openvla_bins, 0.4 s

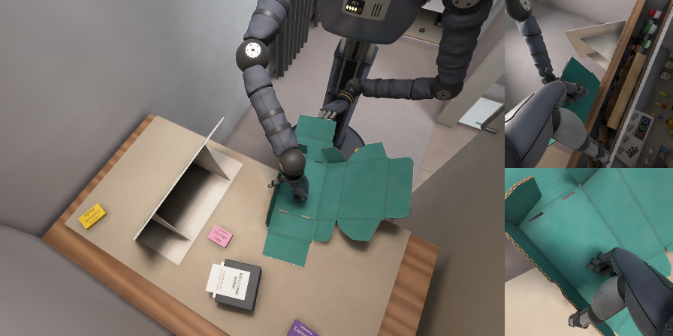R 112 72 983, -46 40 79, 89 24 40, 84, tips 16 -7 123, 21 90 126, 4 93 125, -13 91 122, -28 93 108. L 285 -147 1138, -20 96 18, 79 5 61, 96, tips 15 13 123, 21 -105 124, 4 -107 125, -12 -107 122, -28 -104 103. Base. Camera 1782, -7 -46 -89

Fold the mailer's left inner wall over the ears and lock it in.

128 128 128 128 128 128 223 128 128 128 128 128 128 128 128 128 128 128 128 128 128 128 137 130 85 125 128 129 255 128 128 128 128 128 128 128 128 128 128 128 128 128 127 127 128 128 128
